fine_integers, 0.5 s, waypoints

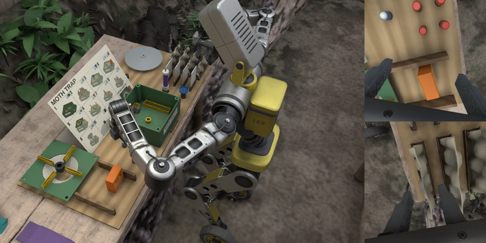R 331 -381 127, 0 0 -100, 100 1 0, 38. L 385 333 187, 0 0 -100, -89 45 0, 96. Base. Camera -113 1003 1289, 24 -60 -76, -92 -40 3
33087,-38122,12750,22116,22301,-20,3821,38458,33318,18746,16494,-26722,58,9564,0,0,0

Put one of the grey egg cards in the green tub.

33088,-38130,12746,22155,22268,-23,3821,39715,42152,14461,19836,-24396,101,9564,1,-3,-4
